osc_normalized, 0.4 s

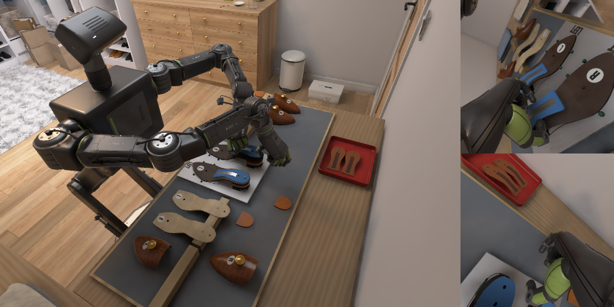R 539 169 97, -25 0 -97, 97 0 -25, 37, tips 15 11 113, 15 83 114, 6 44 74, -10 40 66, -21 39 59. L 408 199 71, 32 -1 -95, 2 100 -1, 21, tips 17 -22 107, 17 -71 108, 6 -44 69, -10 -41 61, -21 -40 55. Base. Camera 757 -474 775, -37 62 -69, 88 47 -5

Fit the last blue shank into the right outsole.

[0.000, 0.000, 0.000, 0.000, 0.000, 0.000, 0.22, 0.000, 0.000, 0.000, 0.000, 0.000, 0.000, 0.000, 0.000, 0.000, 0.000, 0.000, 0.000, 0.000, 0.000, 0.000, 0.000, 0.002, -0.034, -0.026, -0.010, -0.016, 0.87, 0.000, 0.000, 0.000, 0.000, 0.000, 0.000, 0.000, 0.000, 0.000, 0.000, 0.000, 0.000, 0.000, 0.000, 0.000, 0.000, 0.000, 0.000]
